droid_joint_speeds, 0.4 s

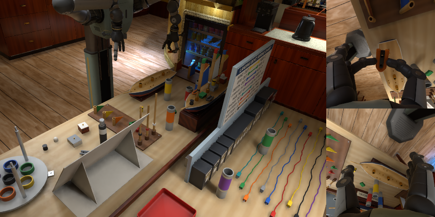R joints 131 57 -105 144 -84 29 53, 339 -240 1092, 0 0 -100, -54 84 0, 126, tips 0 -75 145, 23 74 147, 0 74 147, -23 74 147. L joints 121 30 -118 109 -72 23 -36, 493 152 1038, -3 2 -100, 92 -38 -4, 19, tips 0 22 129, 23 -78 145, 0 -15 131, -23 -82 144. Torso joints 756. Base. Camera 1393 -1309 1726, -44 69 -57, 81 58 7

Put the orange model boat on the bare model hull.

[0.00, -0.01, 0.01, 0.01, 0.01, 0.01, 0.02, 0.00, 0.000, 0.000, 0.000, 0.000, 0.000, 0.000, 0.000, 0.000, 0.000, 0.000, 0.000, 0.000, 0.00, 0.01, 0.00, 0.01, 0.00, 0.00, 0.00, 0.96, 0.000, 0.000, 0.000, 0.000, 0.000, 0.000, 0.000, 0.000, 0.000, 0.000, 0.000, 0.000, 0.000, 0.026, -0.238, 0.119]
